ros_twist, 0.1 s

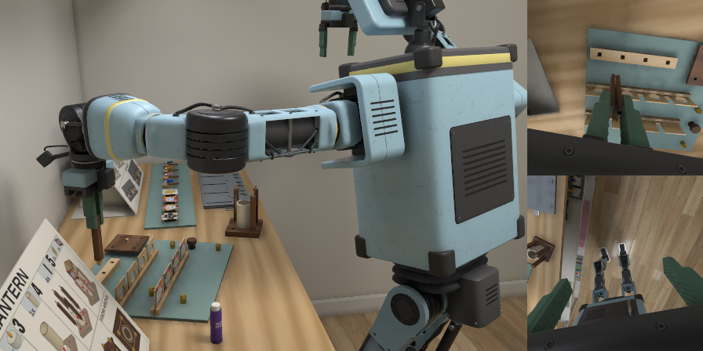R 418 -113 489, 0 0 -100, 0 -100 0, 110. L 277 706 183, 1 0 -100, 66 -75 0, 13. Base. Camera -634 963 578, 76 -57 -31, -60 -80 1

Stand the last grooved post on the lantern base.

right_twist: {linear: {x: 0.000, y: 0.000, z: 0.000}, angular: {x: 0.00, y: 0.00, z: 0.00}}
right_gripper: {position: 0.110}
left_twist: {linear: {x: 0.050, y: -0.207, z: -0.007}, angular: {x: 0.01, y: 0.02, z: -0.74}}
left_gripper: {position: 0.000}
cmd_vel: {linear: {x: 0.000, y: 0.000}, angular: {z: 0.00}}
